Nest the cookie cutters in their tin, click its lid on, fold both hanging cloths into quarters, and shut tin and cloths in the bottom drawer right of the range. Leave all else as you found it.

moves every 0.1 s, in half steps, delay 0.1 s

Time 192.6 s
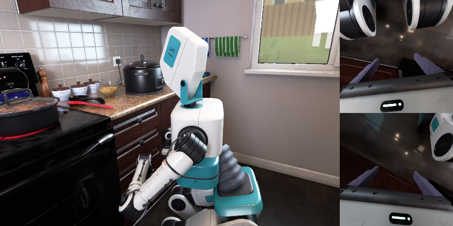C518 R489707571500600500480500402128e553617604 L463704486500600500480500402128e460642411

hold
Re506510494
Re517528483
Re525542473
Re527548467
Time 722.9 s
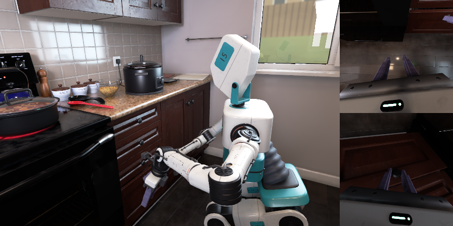C518 R453707545426566511451458424034e560652585 L468663443466593515540500592045e533592371

R487500514
R487500514502504504500
R492500512
R496500508
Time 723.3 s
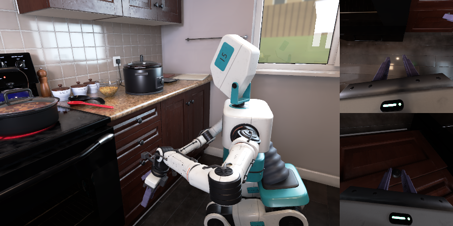C518 R450706547424564513451457424034e559652585 L468663443466593515540500592045e533592371

hold
R500500506
R500500506
R500500506
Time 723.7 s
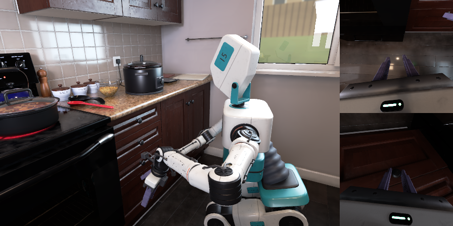C518 R449706548424564513451457424034e559652584 L468663443466593515540500592045e533592371

R500500506
R500500506
R498500506
R498500506
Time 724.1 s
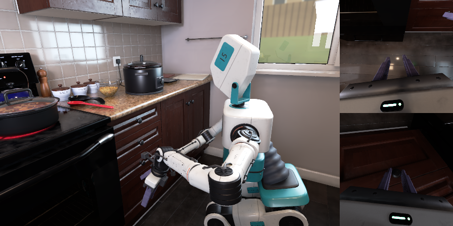C518 R449706548424564513451457424034e559652584 L468663443466593515540500592045e533592371

R496500508
hold
R494500510
hold
R492500512
R490500512
R487500514502502500500
R500500500500500500500
hold
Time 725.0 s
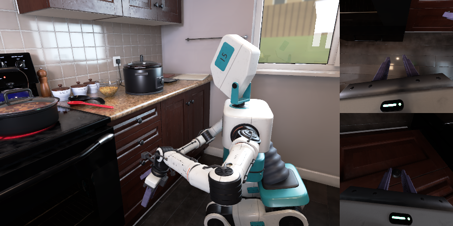C518 R448706548424564513451457424034e559651584 L468663443466593515540500592045e533592371

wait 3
R500500500500500500540
R500500500500500500540
R500500500500500500540
R500500500500500500540
R500500500500500500540
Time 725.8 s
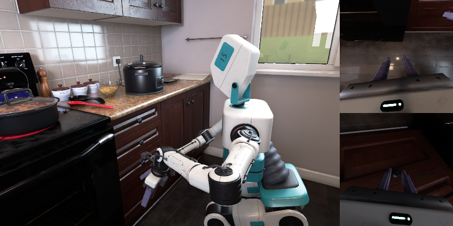C518 R448706548424564513451457424047e559652584 L468663443466593515540500592045e533592371

R500500500500500500522
hold
hold
hold
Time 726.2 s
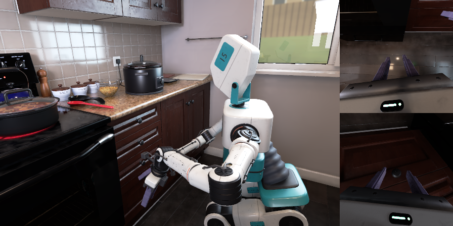C518 R448706548424564513451457424079e559652584 L468663443466593515540500592045e533592371

hold
hold
R508492498
R520482497
R534472495
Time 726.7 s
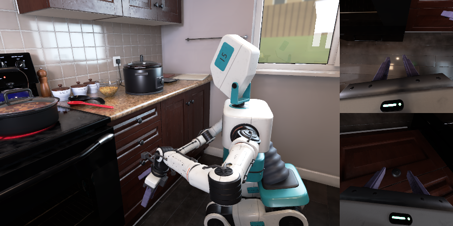C518 R451704548424564513451457424079e560652586 L468663443466593515540500592045e533592371

R544464494
R552462490500500498500e521498529
R558462490498498496500
R566468490498496492500
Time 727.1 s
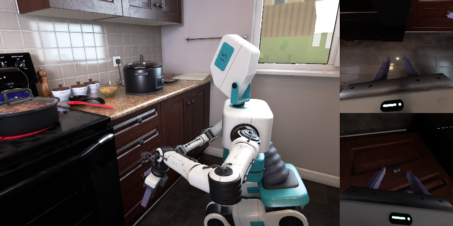C518 R460697546425565512451457424079e564652590 L468663443466593515540500592045e533592371

R572478489496496488500
R575488487495494484500e519494527
R577494487495492480500e515490527
R579494487495492478500e517492523
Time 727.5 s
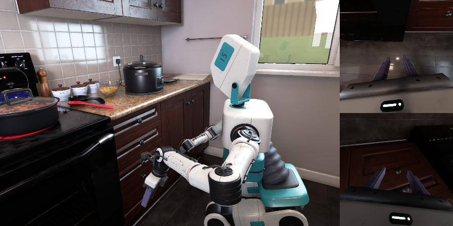C518 R477693543431572507451460423079e569651596 L468664443466593515540500592045e533592371

R581494487495492478500e517494521
R575496487495492480500e515494519
R564498488495492482500e513494515
R548498492497494486500e510496510
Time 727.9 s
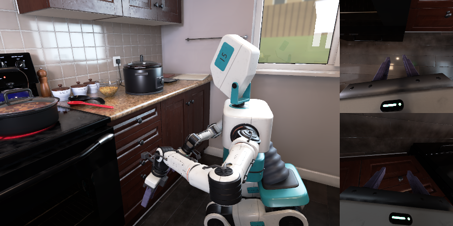C518 R494691540443582499450464421079e573650601 L468663443466593515540500592045e533592371

R534498495498498490500e506498506
R520498497e502498504
Re500500502
hold
